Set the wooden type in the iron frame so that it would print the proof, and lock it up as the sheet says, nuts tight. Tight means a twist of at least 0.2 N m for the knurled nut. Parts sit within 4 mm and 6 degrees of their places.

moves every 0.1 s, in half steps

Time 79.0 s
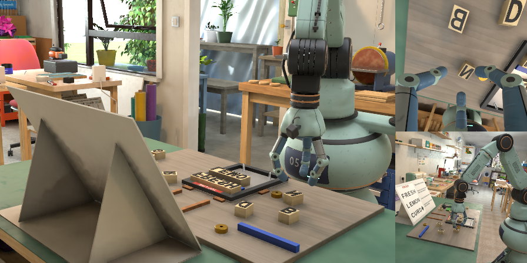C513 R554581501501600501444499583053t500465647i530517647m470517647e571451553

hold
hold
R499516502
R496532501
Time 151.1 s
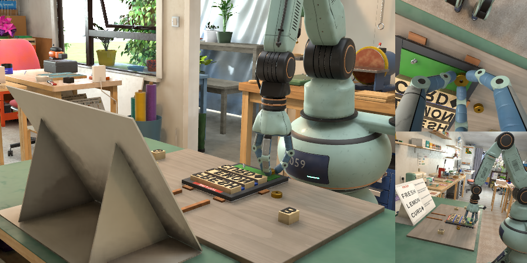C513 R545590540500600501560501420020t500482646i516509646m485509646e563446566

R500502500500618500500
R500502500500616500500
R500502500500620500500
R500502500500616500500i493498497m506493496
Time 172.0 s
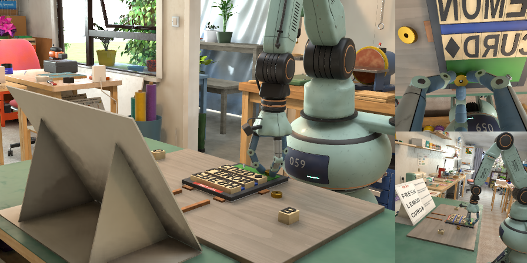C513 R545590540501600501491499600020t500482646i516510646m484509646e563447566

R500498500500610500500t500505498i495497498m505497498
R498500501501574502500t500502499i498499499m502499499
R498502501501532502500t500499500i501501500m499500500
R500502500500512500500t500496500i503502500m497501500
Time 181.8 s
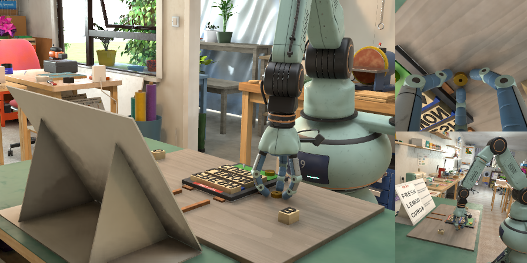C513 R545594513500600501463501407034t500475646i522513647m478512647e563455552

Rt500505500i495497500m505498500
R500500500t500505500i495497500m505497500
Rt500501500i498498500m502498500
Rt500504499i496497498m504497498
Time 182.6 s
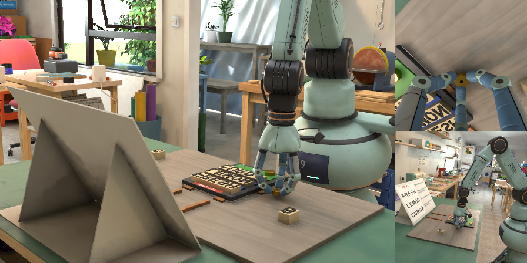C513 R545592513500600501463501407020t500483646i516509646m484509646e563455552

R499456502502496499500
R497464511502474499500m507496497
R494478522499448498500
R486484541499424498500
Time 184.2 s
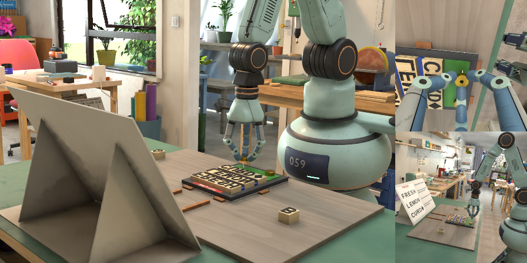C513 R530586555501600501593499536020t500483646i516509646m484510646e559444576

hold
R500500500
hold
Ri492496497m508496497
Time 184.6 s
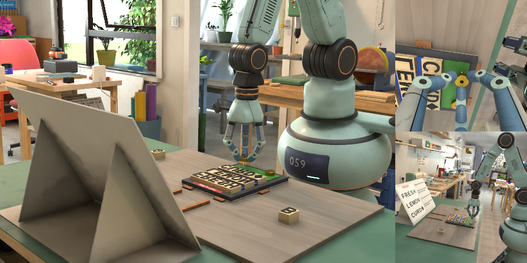C513 R530586555501600501592499538020t500484646i516510646m484509646e559444576

R501506502499500502500t500507497i492495496
R501512502m509496496
R501512502
R500510500
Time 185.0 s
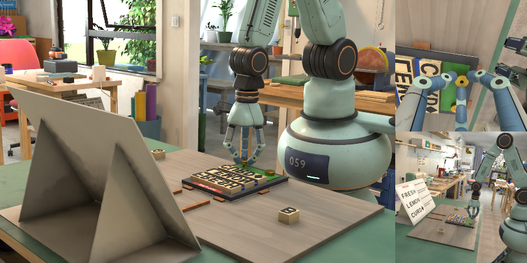C513 R530588556500600501592500538020t500484646i516510646m484510647e558445575

R500508500
R502508499
R500506500
R501504502500508500500
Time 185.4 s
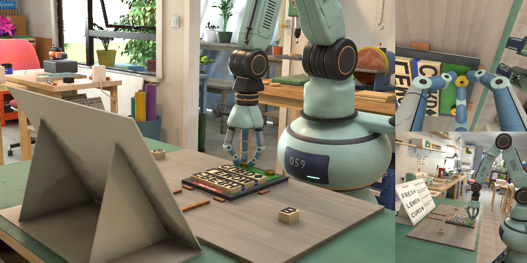C513 R530589555500600501593500537020t500484646i516510646m484510646e557446574

R502504501498550501500
R502504499498594501500
R500502500499612498500
R500502500499620498500
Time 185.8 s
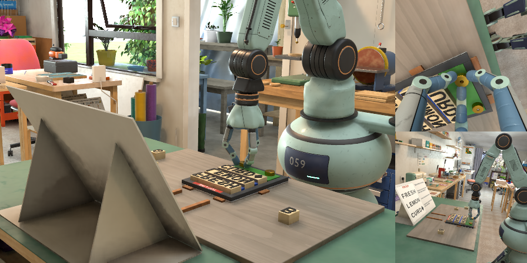C513 R530590556500600500595500470020t500484646i516509646m484510646e557446574

R500504500500618500500
R502504499500620500500
R500502500498620501500
R500502500498620501500i491497497m507496497
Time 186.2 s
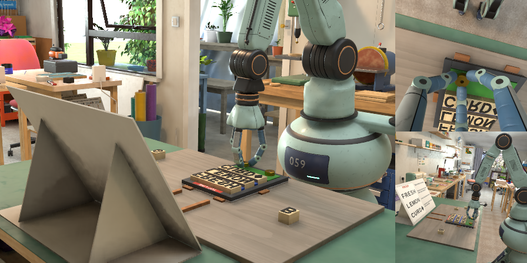C513 R531590556500600501536501407020t500484646i517509646m485510646e557446574

R499502498498622501500
R499504498498620499500
R499504498498618499500
R498502499500620500500
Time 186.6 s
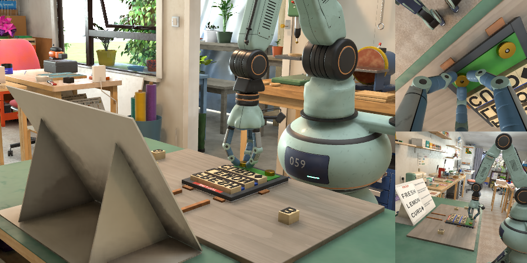C513 R531590556500600500448500414020t500484646i517510647m485510646e556446574

R498502499500616500500
R498504499498616501500
R498504499498620501500
R496502499498618501500
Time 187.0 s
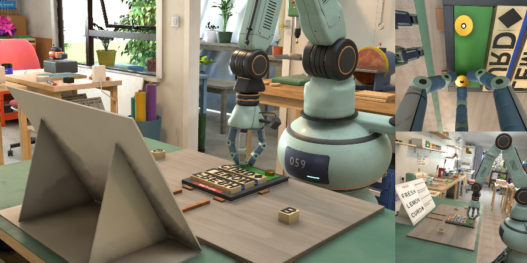C513 R531590556500600500404500474020t500484646i517510647m485510646e556446574

R496502499500622500500i490497496m505495498
R496502499500620500500
R498502499498620501500
R498504501498618501500
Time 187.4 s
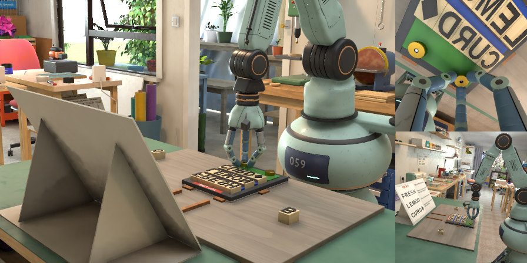C513 R531590555500600500427500569020t500483647i515510646m484509646e556446574

R497504503500616500500
R499502502500618500500
R499502502500618500500
R499504502500618500500t500508496i493495496m507498497
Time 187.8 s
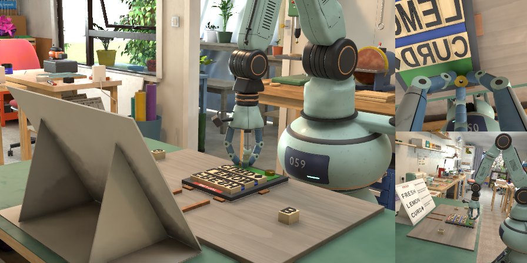C513 R531590555500600501507499600020t500483647i515510646m484509646e556446574

R499504502500618500500
R501502502500612500500
R501502502500568500500
R501502502500526500500
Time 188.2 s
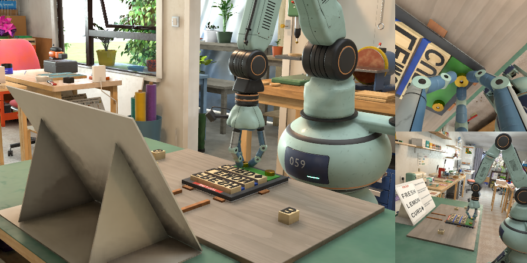C513 R531590555500600500565500576020t500483646i515510646m484510646e556446574

hold
hold
R500500500
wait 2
Rm506495497
Rt500505498i495497498m504497498
R501502502500504500500t500501500i499499500m501500500
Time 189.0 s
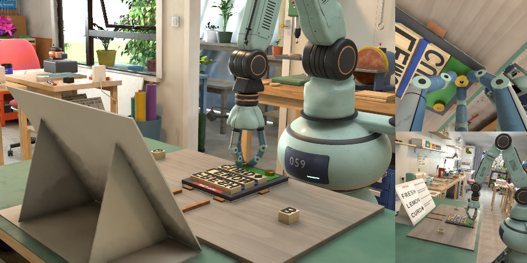C513 R531590555500600500566500575020t500483646i516510646m484510646e556446574

R501502502500486500500t500498500i502501500m499501500
R501500502500438500500t500496500i503502500m497502500
R501500502501398502500
R500500500501384502500
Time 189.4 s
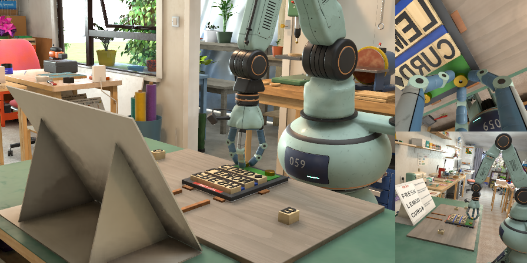C513 R531590556500600500519500598027t500479646i518512646m482512646e556446574

R500500500502384499500
R500500500502382499500
R499500498500384500500t500499500m499500500
R500500500500380500500i501500500
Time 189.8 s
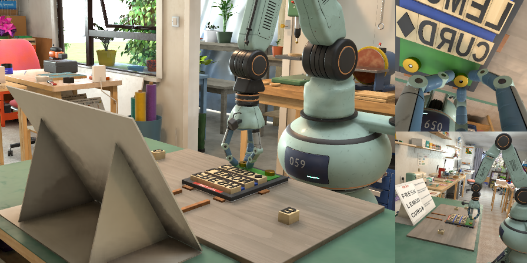C513 R531590556500600501445499584028t500479646i519512646m481512646e556446574

R498500501500380500500t500498500
R498500501500384500500
R500500500502382499500
R502500499502380499500
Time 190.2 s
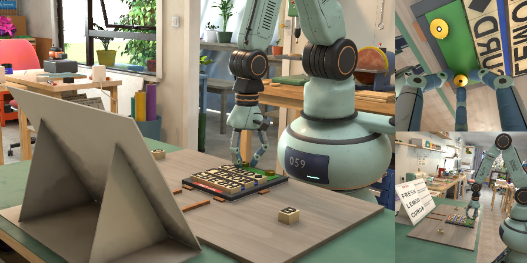C513 R531590556500600501400500498030t500477646i520512646m480512646e556446574

R500500500500380500500
R500500500500382500500
R500500500500384500500
R500500500501384502500
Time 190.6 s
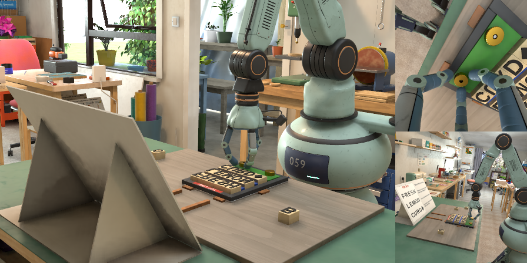C513 R531590556500600500440500420030t500477646i520512646m480512646e556446574

R500500500502384501500
R500500500502384499500
R500500500502380499500
R500500500500382500500
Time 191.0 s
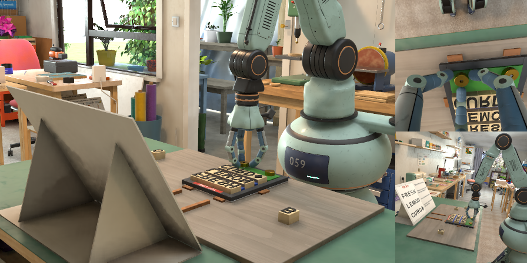C513 R531590556500600501513501401030t500477646i520512646m480512646e556446574

R500500500500382500500
R500500500501384502500
R500502500502382501500
R500500500502382499500
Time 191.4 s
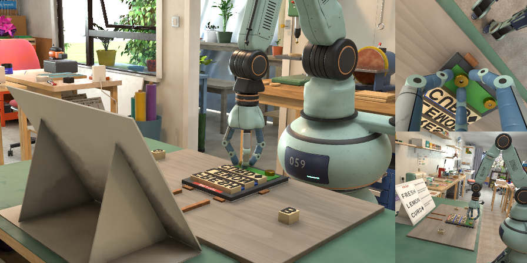C513 R531590556500600501586501449030t500477646i520512646m480512646e556446574

R500500500500382500500t500504500i496497500m504497500
R500500500500384500500
R500500500500402500500t500504500
R500500500500446500500t500504500i496498500m504498500
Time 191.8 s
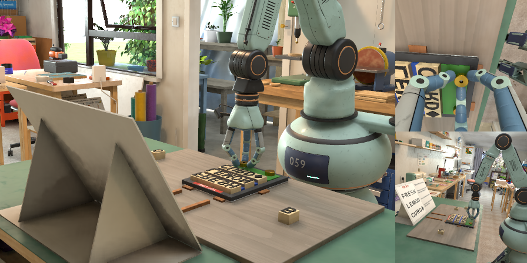C513 R531590555500600500594500535023t500481646i517510647m483509647e556446574

Rt500501499i497498498m503498498
Rt500504498i493496496m507496496
Rt500505497i492495495m508496495
R500500500500518500500i493495496m508497496
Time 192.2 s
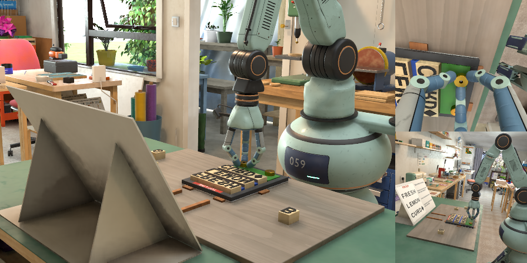C513 R531590556500600500594500535020t500482646i516509646m484508646e556446574

R500500500500564500500i493496497
R500498500500602500500t500503499i494497498m506497498
R500498500500612500500i493497497m506496497
R500500500500616500500t500504498i492497496
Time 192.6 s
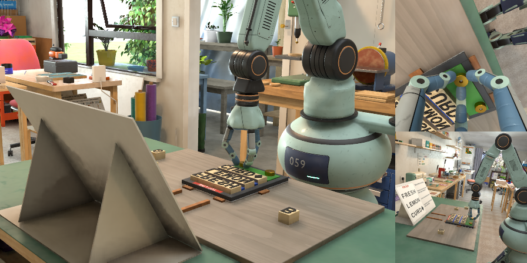C513 R531590555500600501592500462021t500482646i516509646m484509646e556446574

R498500501500618500500
R498500501498616501500
R500498500498616501500
R500498500500618500500
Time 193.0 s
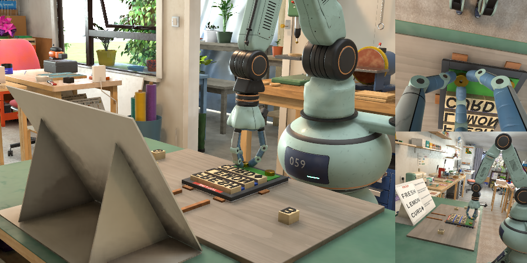C513 R531590556500600500529500404020t500482645i516509646m485509646e556446574

R500500500499616498500
R500498500498618501500
R500498500498618501500
R500500500500618500500
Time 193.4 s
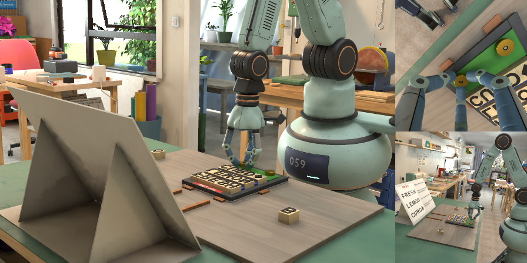C513 R531590556500600500443500418020t500482645i516509646m485509646e556446574

R498498501499616498500
R500498500498614501500
R500500500498618501500
R500498500498616501500
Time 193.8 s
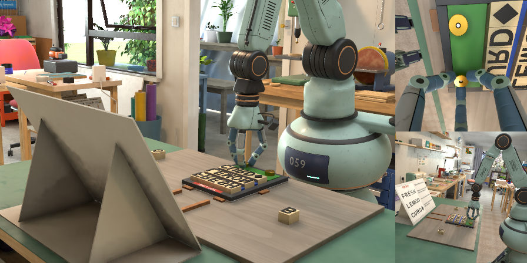C513 R531590556500600500402500480020t500482645i516509646m485509646e556446574

R500498500500618500500
R500500500500616500500i492498497m505496497
R500498500498616501500
R500498500498616501500
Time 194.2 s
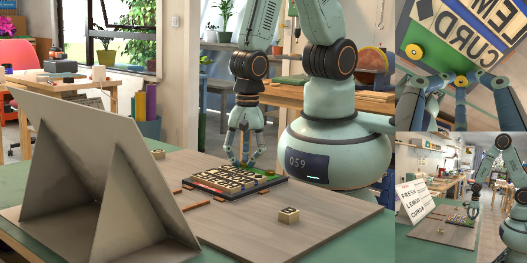C513 R531590556500600501431499572021t500482645i516509646m484508646e556446574

R500500500498618501500
R500498500498616501500
R500498500499614498500
R500500500499618498500
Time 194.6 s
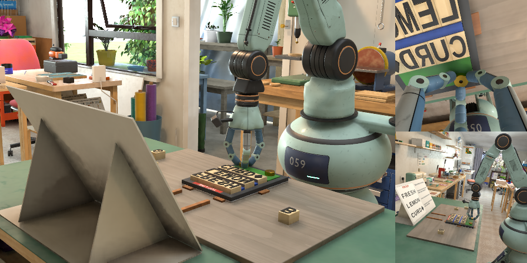C513 R531590556500600500501500600021t500482645i516509646m484508646e556446574

R500498500500616500500
R500498500500600500500t500503499i496498498m504498498
R500500500500562500500t500501500i499500500m501500500
R500498500500524500500t500498500i502501500m498501500
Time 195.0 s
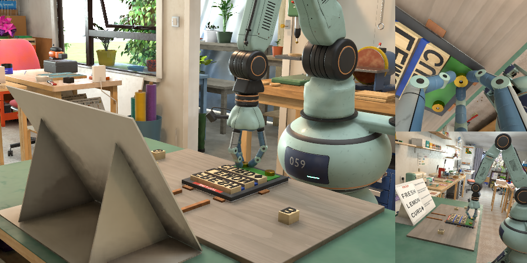C513 R531590556500600500567499575022t500481646i516510646m483509646e556446574

R500498500t500498500
R500500500500502500500
hold
Ri501501500m499501500
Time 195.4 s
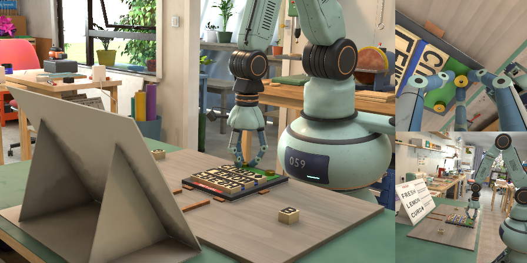C513 R531590555500600500568500573025t500480646i517510646m482509646e556446574

R500500500500480500500t500499501i502501501
R500500500501434502500t500498501m498502501
R500500500501398502500
R500500500500386500500i501500500
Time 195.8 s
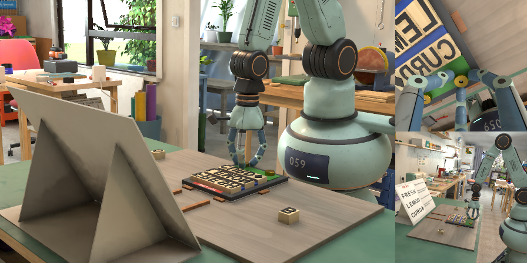C513 R531590555499600500530500595028t500478646i519511647m481511646e556446574

R500500500502382499500t500499500
R500500500502382499500
R500500500500382500500
R500500500500380500500
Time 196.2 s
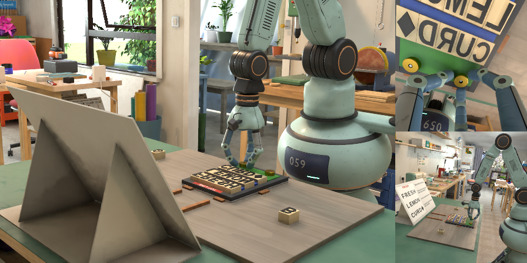C513 R531590555500600500435500576030t500477646i520511647m480511647e556446574

R500500500500382500500
R500500500502382499500
R498500501502382499500
R500500500500384500500
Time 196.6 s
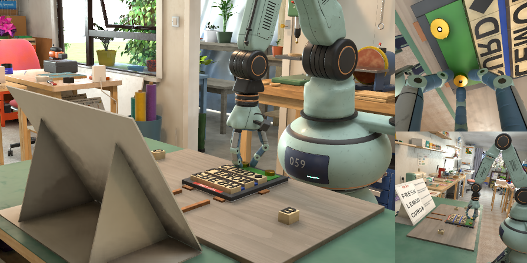C513 R530590555500600501400500497030t500477646i520511647m480511647e556446574

R500500500500384500500
R500500500500382500500
R500500500500380500500
R500500500502382501500
